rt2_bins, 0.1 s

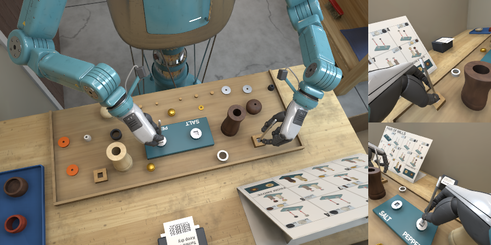R 450 -129 106, -7 42 -91, 99 16 -1, 0, tips 15 38 124, 16 55 126, 6 44 67. L 511 176 77, -13 -40 -91, -95 30 1, 9, tips 15 -29 125, 15 -64 126, 6 -43 74. Base. Camera 735 -155 819, -39 13 -91, 24 97 4

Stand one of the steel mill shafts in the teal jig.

0 128 128 128 128 128 128 254 128 128 128 128 128 128 128 128 128 128 128 128 128 128 128 230 128 128 128 128 128 128 128 128 128 128 128 128
